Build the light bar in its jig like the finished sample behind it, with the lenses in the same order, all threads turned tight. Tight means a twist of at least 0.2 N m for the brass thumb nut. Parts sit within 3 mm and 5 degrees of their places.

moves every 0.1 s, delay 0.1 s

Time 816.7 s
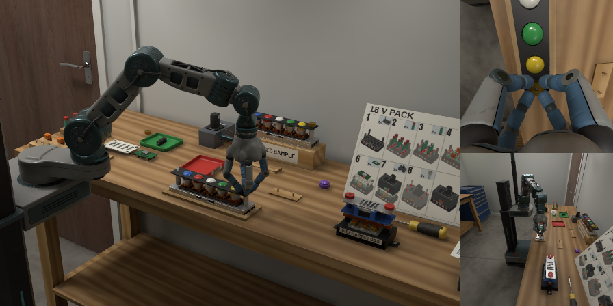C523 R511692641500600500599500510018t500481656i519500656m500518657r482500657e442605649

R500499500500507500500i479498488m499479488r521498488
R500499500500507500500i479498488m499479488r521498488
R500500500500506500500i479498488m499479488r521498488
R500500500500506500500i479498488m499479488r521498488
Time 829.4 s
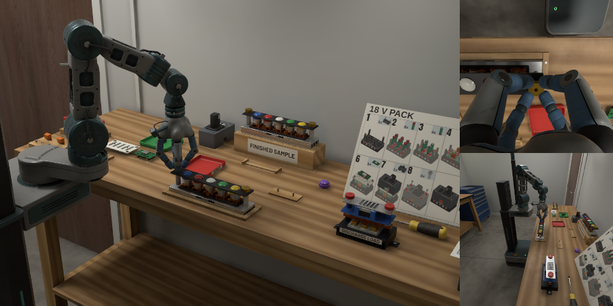C523 R459690676500600500482500598019t500481657i518500657m500519657r480500657e402588653

hold
hold
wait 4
R500500500500522499500
R500500500500545499500
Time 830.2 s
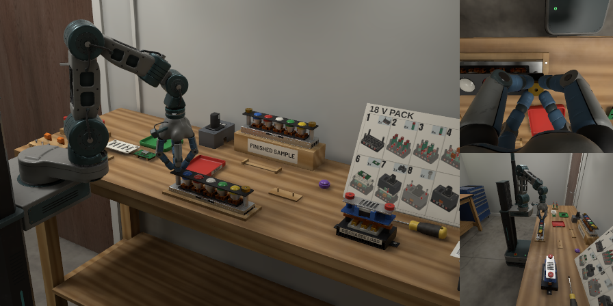C523 R459691676500600500494500600019t500481657i518500657m500519657r480500657e401588653

R500500500500555500500
R500500500500555500500
R500500501500555500500
R500500501500555500500
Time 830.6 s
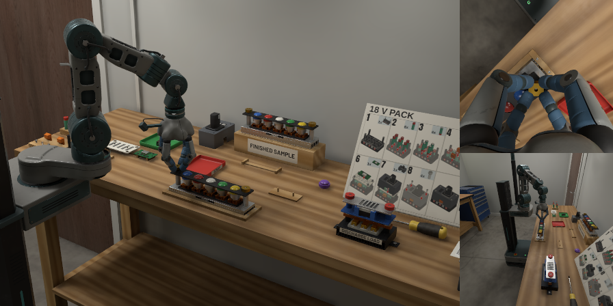C523 R459691676500600500560500580019t500481657i518500657m500519657r480500657e400588656

R500500501500555500500
R500500501500555500500
R500500501500555500500e498500508
R500500501500555500500
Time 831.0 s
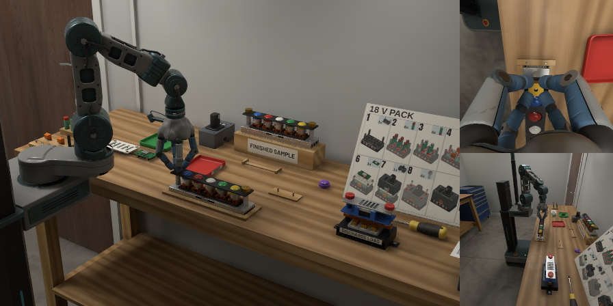C523 R459691677500600500599500511019t500481657i518500657m500519657r480500657e399588660

R500500500500555500500
R500500501500555500500t500510496i483501491m500483491r517501491
R500500500500555500500
R500500500500555499500
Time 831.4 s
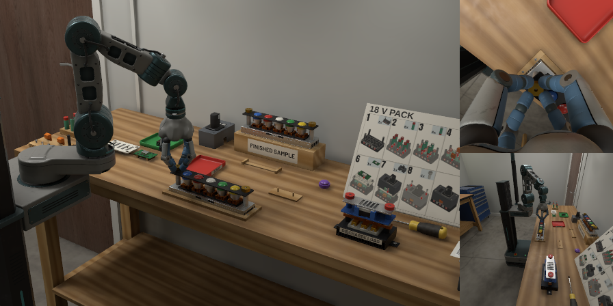C523 R459691677500600500569500428019t500481657i518500657m500519657r480500657e399588666

R500500500500555499500
R500500500500555500500e500500510
R501500500500556500500
R501500500500556500500t500507496i487501493m500487493r513501493
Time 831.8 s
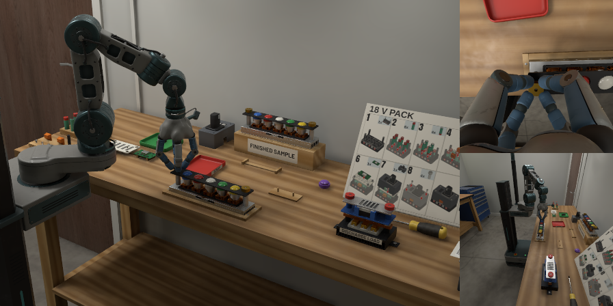C523 R459691677500600500505500400019t500481657i518500657m500519657r480500657e398588670

R500500500500555500500t500503499i496500498m500495498r505500498
R500500500500547500500t500499500i501500500m500501500r499500500
R500500500500510500500t500497500i503500500m500503500r497500500
R500500500499468500500t500496500i504500500m500504500r496500500
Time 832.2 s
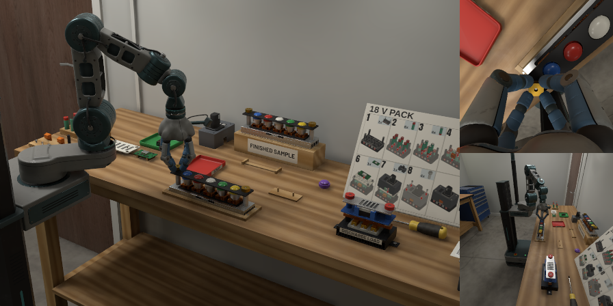C523 R459691677500600500440500420022t500480657i520500657m500521657r479500657e398588675

R500499499499447500500e499500485
R500499500500444500500
R499499500501444500500t500498500i502500500r500500499
R499500500500443500500i502500500r500500501
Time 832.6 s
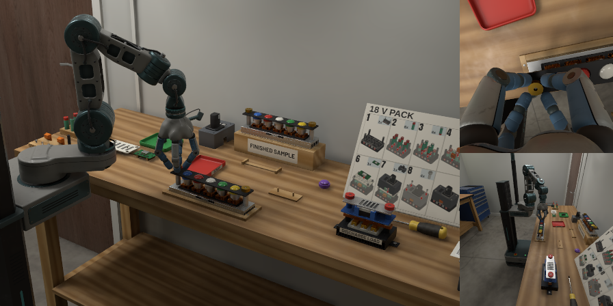C523 R459690676500600500509500400029t500476657i523500657m500524657r475500657e398588671

R500500500500443500500
R500500500500444500500m500501500r499500501
R500500500500444500500
R500500500500444500500e504500485
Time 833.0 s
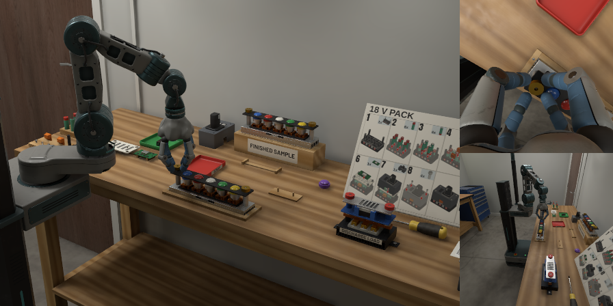C523 R459691676500600500580500440030t500475657i525500657m500525657r475500658e398588666

R500500500500443500500
R500500500500443501500
R500500500500444501500
R500500500500444500500
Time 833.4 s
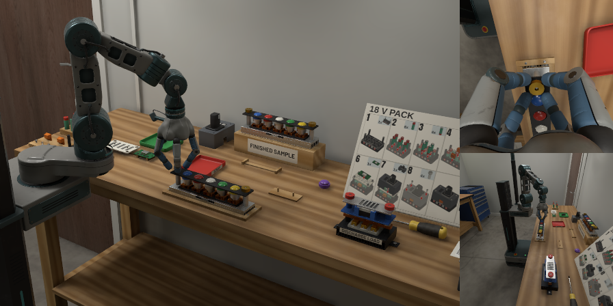C523 R459691677500600500598500520031t500475657i525500657m500525657r475500658e399588660

R500499500500444500500
R500500500500444500500
R500500500500444500500
R500500500500443500500
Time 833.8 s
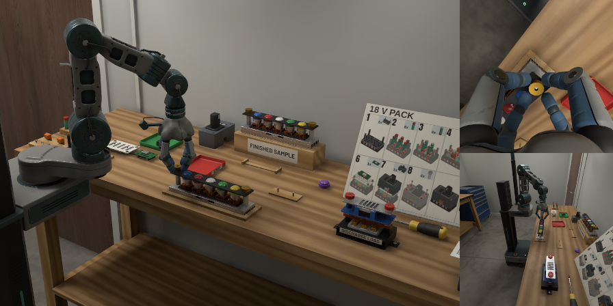C523 R459691677500600500552500586031t500475657i525500657m500525657r475500658e401588656

R500500500500443500500
R500500500500444500500
R500500500500444500500
R500500500500444500500
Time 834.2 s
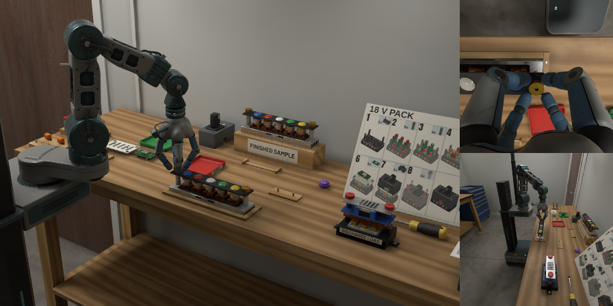C523 R459690676500600500471500596031t500475657i525500657m500525657r475500658e402588653

R499500500500444500500
R500500500500443500500t500505500i495500500m500496500r506500500
R500500500500443499500
R500501500500448500500t500505500m500496500
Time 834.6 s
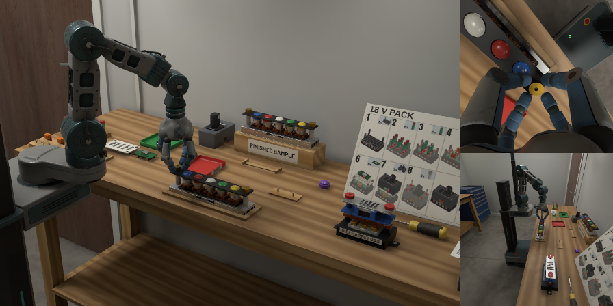C523 R459691677500600500405500533025t500478657i522500657m500523657r478500658e403588651

R500500500500467500500t500505500i495500500m500496500
R500500500t500499500i501500500m500496500r500500499
R499500500500498500500t500501500i499500500m500499500r503500499
Rt500505497i492500496m500493497r510500496
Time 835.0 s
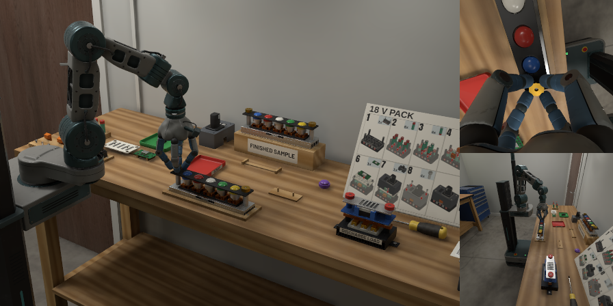C523 R459691676500600500400500504022t500480658i521500658m500521658r479500658e403588650

Rt500511495i485500493m500488494r516500493
R500500500500504500500t500510495i487500493r514500493
R500500500500523500500i488500494r513500494
R500500500500544500500e499500500
R500500500500554500500i487500494m500488494r514500493
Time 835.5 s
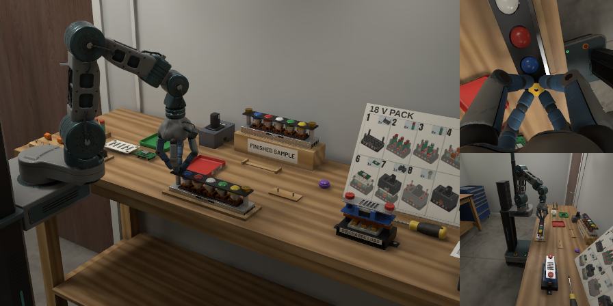C523 R459691676500600500401500517019t500481657i519500657m500519657r481500657e403588651

R500500500500556500500t500510495i485500493m500487493r516500492
R500500500500557500500t500511495i484500492m500485492r518500491
R500500500500556500500i483500491m500484491
R500500500500556500500
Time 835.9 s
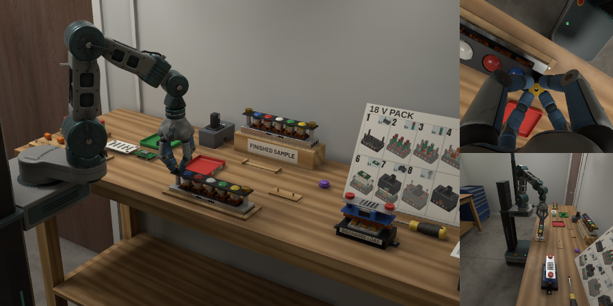C523 R459691676500600500445500583019t500481657i519500657m500519657r481500657e402588652

R500500500500556500500
R500500500500556500500
R500500500500556500500
R500500500500556500500e499499506
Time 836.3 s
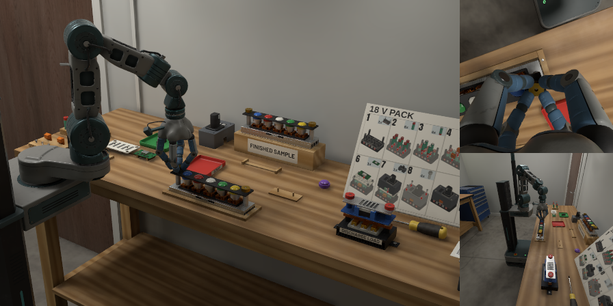C523 R459691677500600500534500594019t500481657i519500657m500519656r481500657e401588656

R500500500500556500500
R500500500500556500500
R500500500500556500500
R500500500500556500500
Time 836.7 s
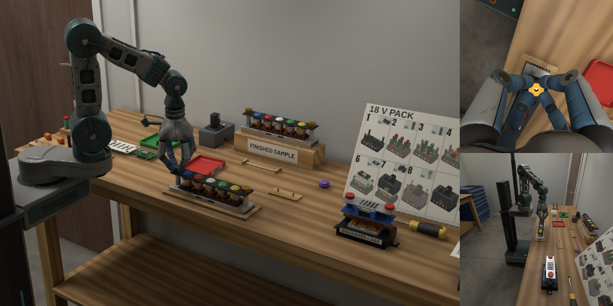C523 R459691677500600500592500539019t500481657i519500657m500519656r481500657e400588659

R500500500501556500500
R500500500501556500500
R500500500500556500500e498500509
R500500500500556500500
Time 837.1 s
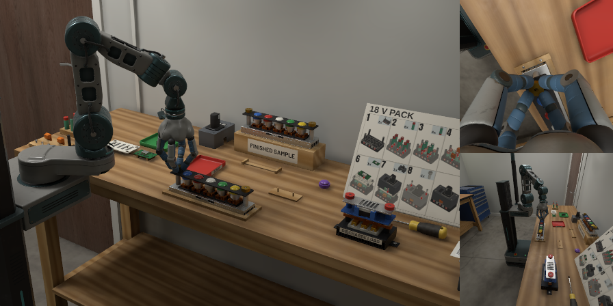C523 R459691677500600500595500468019t500481657i519500657m500519656r481500657e399588663

R500500500500556500500
R500500500500556500500
R500500500500556500500
R500500500500556500500i483499492r518499491
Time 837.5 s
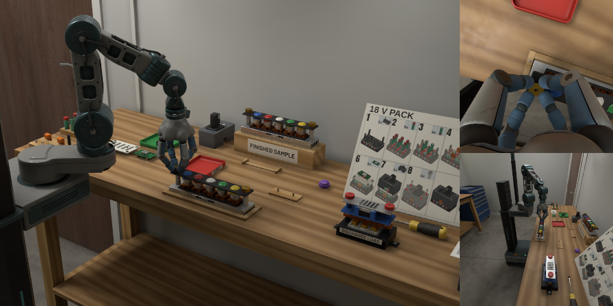C523 R459691677500600500540500408019t500481657i519500657m500519656r481500657e398588668

R500500500500556500500t500509496i487499494m500488494r514499493
R500500500500556500500t500503499i496500498m500496498r505500498e498500510
R500500500499549500500t500499500i501500500m500501500r499500500
R500500500499510500500t500497500i503500500m500503500r497500500
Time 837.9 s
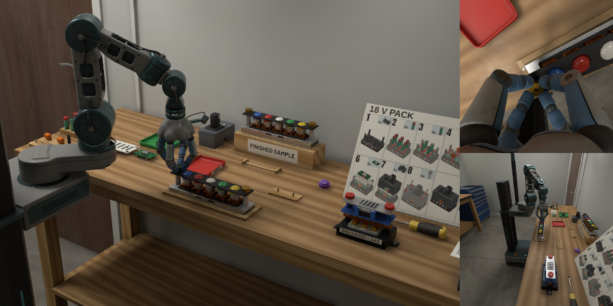C523 R459691677500600501460500408019t500481657i519500657m500519656r481500657e398588674

R500499500500468500500t500496500i504500500m500504500r496500500
R500499499500447500500
R500498499500444500500t500498500
R500499501500444500500m500499500e500500484
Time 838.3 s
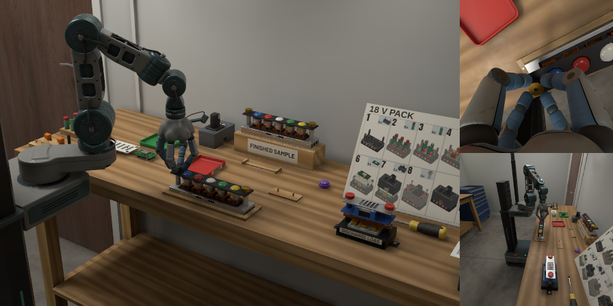C523 R459691676500600500483500402027t500477657i523500657m500523657r477500658e398588672

R500499501500443500500t500499500m500500501r499500500
R500500499500443500500i501500500m500501501r499500500
R500500500500444500500
R500500500500444500500r499500500
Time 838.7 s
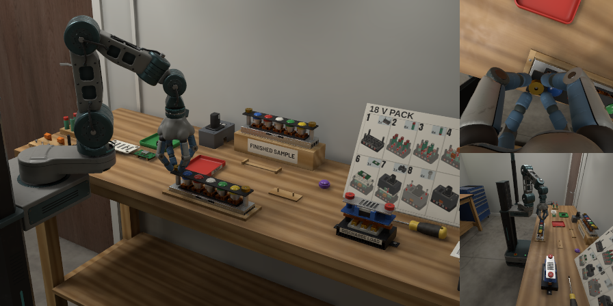C523 R459690676500600499561499421029t500476657i524500657m500523657r476500658e398588666

R500500500500444500500i501500500m500501500
R500500500500443501500
R500500500500443501500
R500500500500444500500
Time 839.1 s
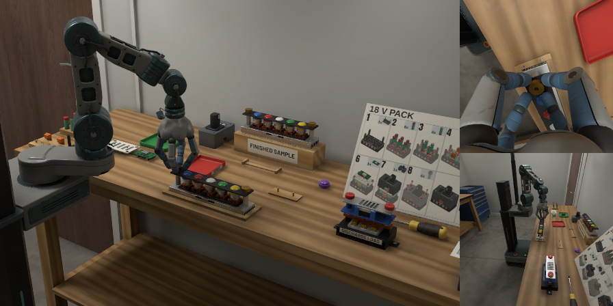C523 R459690677500600500600500493030t500476657i525500657m500524657r475500658e399588662

R500500500500444500500
R500500500500444500500e505500487
R500500500500444500500
R500500499500444500500
